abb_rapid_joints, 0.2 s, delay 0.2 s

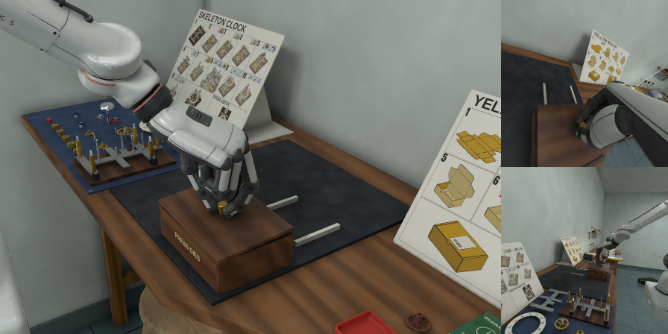R joints 3 -14 140 -55 29 65, 511 -69 106, 9 1 -100, 81 -58 6, 7, tips 21 53 177, 33 80 178, 9 82 179, -15 61 79, -31 60 72. Torso joints 469. Base. Camera 178 -754 555, 44 78 -45, 87 -49 1
MoveAbsJ [2.6,-14.3,139.7,-54.9,28.8,65.3], vmax, fine, tool0;
g_MoveTo 6.7;
Set_thumb [21.2,53.1,176.5];
Set_index [33.5,79.7,177.9];
Set_middle [8.9,82.5,178.7];
Set_ring [-14.6,60.6,79.4];
Set_little [-31.4,59.7,72.1];
Set_torso [469.3];
Set_base [0.0,0.0,0.0];

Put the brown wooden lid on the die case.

MoveAbsJ [0.4,-11.5,137.5,-57.4,33.3,64.7], vmax, fine, tool0;
g_MoveTo 0.0;
Set_thumb [20.2,65.1,172.5];
Set_index [32.0,74.3,176.0];
Set_middle [8.1,73.5,174.8];
Set_ring [-14.9,61.0,79.2];
Set_little [-30.5,59.0,72.2];
Set_base [-0.2,-0.2,0.0];
